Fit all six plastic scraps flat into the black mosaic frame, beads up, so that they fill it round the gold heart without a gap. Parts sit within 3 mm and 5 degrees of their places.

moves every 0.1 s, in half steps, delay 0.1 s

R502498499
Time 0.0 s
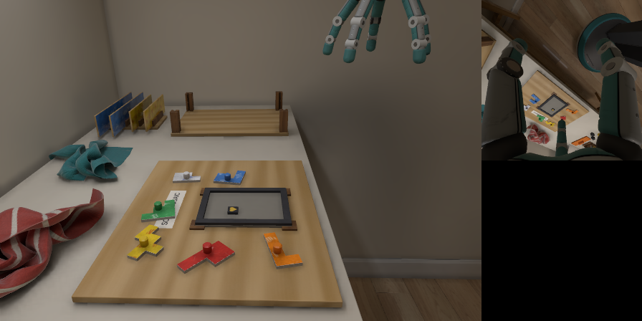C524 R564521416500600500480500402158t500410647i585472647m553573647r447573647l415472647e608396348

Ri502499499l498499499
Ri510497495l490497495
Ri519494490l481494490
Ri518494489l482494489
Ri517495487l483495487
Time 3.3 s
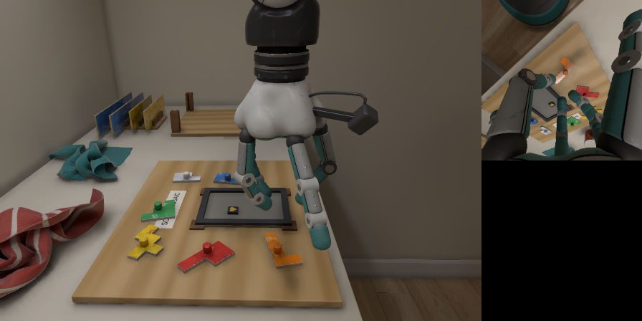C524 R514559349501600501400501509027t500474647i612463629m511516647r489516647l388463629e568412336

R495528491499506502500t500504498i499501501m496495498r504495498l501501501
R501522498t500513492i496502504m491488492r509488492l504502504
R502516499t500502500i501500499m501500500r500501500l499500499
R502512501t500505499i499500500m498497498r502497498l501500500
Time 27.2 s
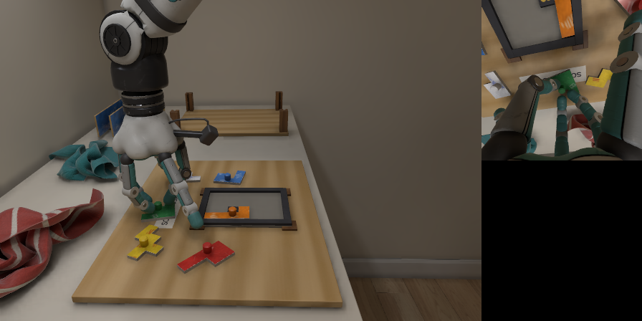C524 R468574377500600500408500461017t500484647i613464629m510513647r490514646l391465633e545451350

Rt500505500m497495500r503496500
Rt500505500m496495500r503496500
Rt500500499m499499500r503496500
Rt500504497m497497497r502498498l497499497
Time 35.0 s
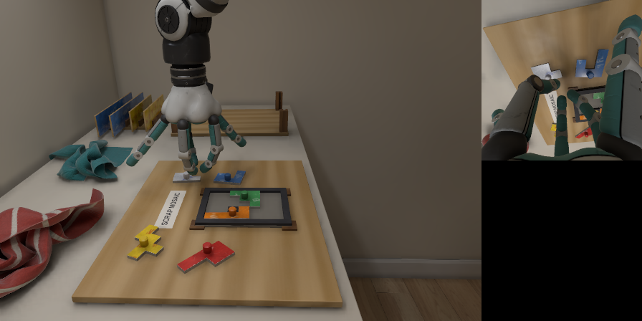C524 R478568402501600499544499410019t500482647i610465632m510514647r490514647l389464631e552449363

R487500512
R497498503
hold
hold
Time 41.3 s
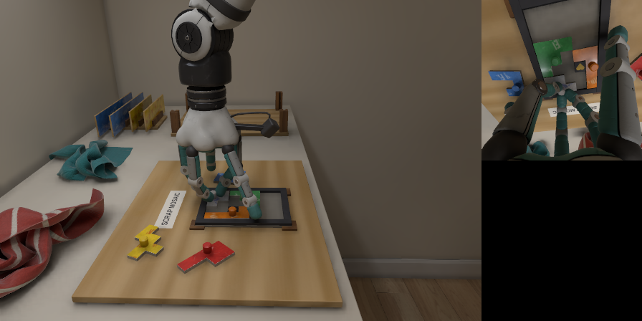C524 R490574383500600500409500459008t500488647i600467640m507510647r493509647l405469643e554437355

hold
R502500499t500506497m496496497r503495497l498499499
R502498499t500501500m499500500r500499500l499500500
Rt500499500m500501500r500501500
Rm500501500r500501500
Rt500499499m501501499
Ri501500499r499502499l498499499
Rt500495500i503499498m503504500r497505500l495498496
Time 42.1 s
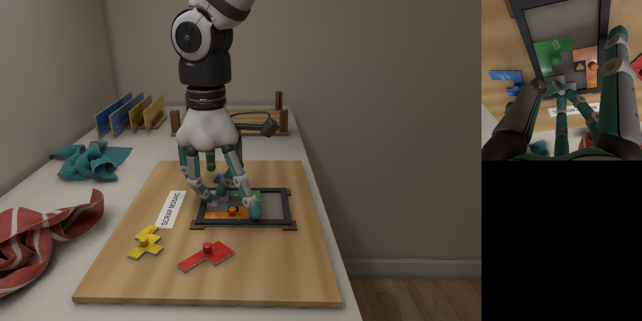C524 R490574383500600500409500459011t500486647i600467640m508511646r492511647l406470644e554437355

Rt500495500i505498496r496506500l490497493
Rt500497500i511497491m502503500r498503500l486496490
Rt500499500i509497493l487496490
Ri506498495
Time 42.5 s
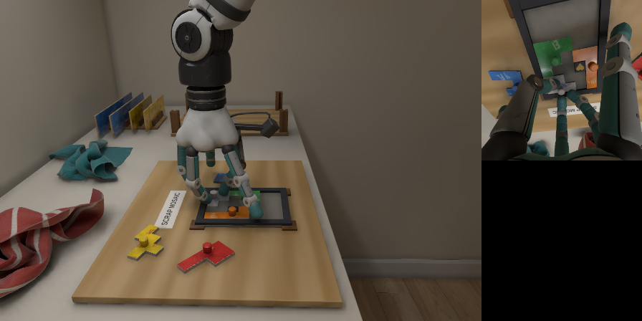C524 R490574383500600500409500459020t500482647i606466635m511514646r489515646l393465634e554437355

Ri504499497l495498495
Ri505498496
Rl498499498
R502496501
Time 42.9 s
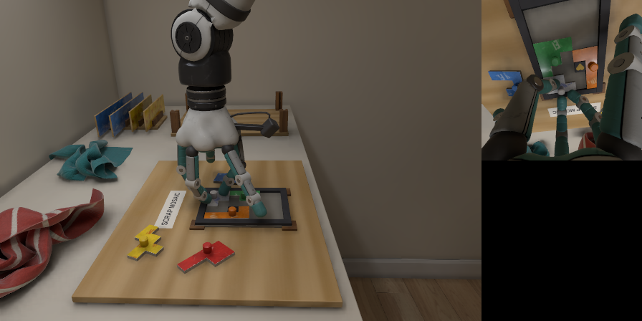C524 R490574383500600500409500459021t500482647i611464631m511515646r489515646l390464632e554437355

R502490501l496499496
R502482499500502500500l498499498
R502474493500506500500
R502468485501514502500
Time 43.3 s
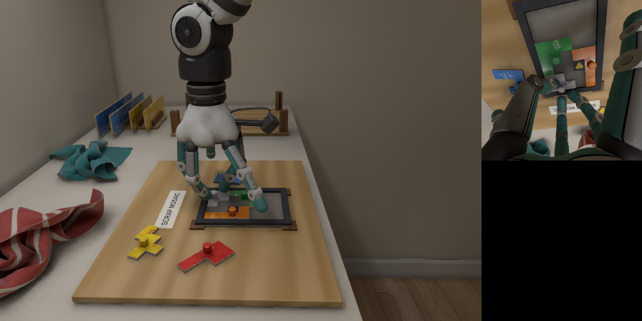C524 R490571383500600500408500460021t500482647i612463629m511515646r489515646l388463630e555435354

R501476466501534502500
R503490447500554500500
R503496430499570498500
R504498420500582500500
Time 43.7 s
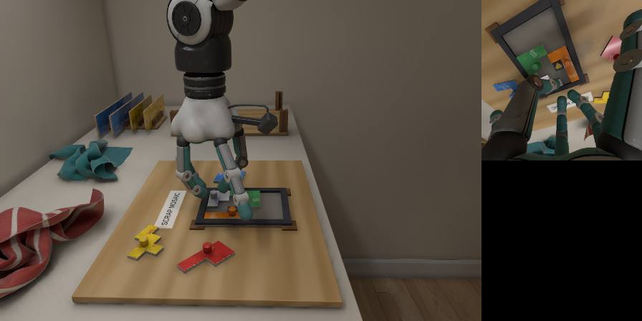C524 R490568373500600500400500496021t500482647i612463629m511515646r489515646l387463629e555430348

R503500416500588500500
R502502414500588500500
R503502422498580501500
R505504436498566501500
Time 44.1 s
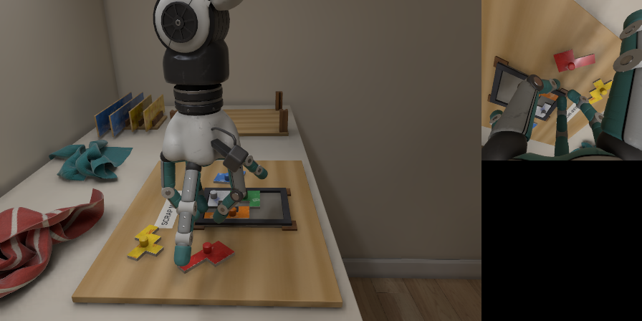C524 R491568355500600500417500556021t500482647i612463629m511515646r489515646l387463629e555427339

R503502460498544501500
R502502479500524500500
R502500493500510500500
hold
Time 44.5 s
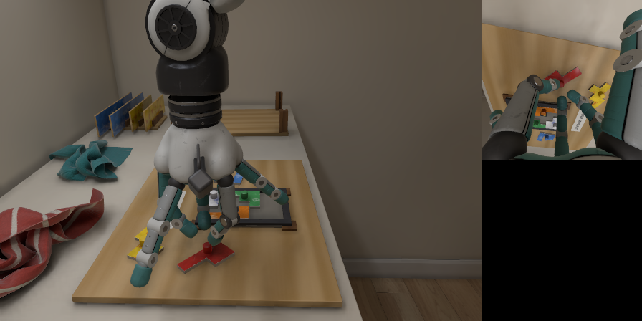C524 R491569348500600500431500573021t500482647i612463629m511515646r489515646l387463629e554427336

hold
R502498501
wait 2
R502502501
R502506501
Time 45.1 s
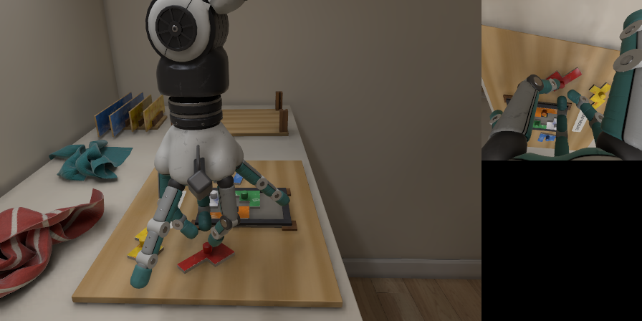C524 R491569348500600500431500573021t500482647i612463629m511515646r489515646l387463629e554427336

R501512504
R501516504
R502516501
R502514501t500502500m499500500r501499500
